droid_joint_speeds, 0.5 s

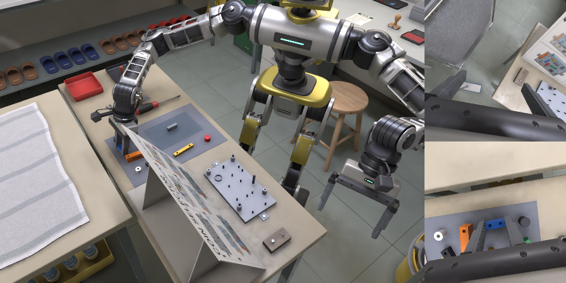R joints 53 59 -55 85 -119 79 45, 519 -408 17, 25 -11 -96, -40 -92 0, 37. L joints 69 55 -52 97 -114 87 28, 551 299 181, 47 -5 -88, -11 -99 0, 110. Torso joints 365. Base. Camera 1008 202 803, -61 -33 -73, -47 88 0

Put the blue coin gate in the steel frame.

[0.05, 0.03, 0.02, 0.06, 0.03, 0.09, 0.01, 0.77, 0.00, 0.00, 0.00, 0.00, 0.00, 0.00, 0.00, 0.00, 0.000, 0.000, 0.000, 0.000]
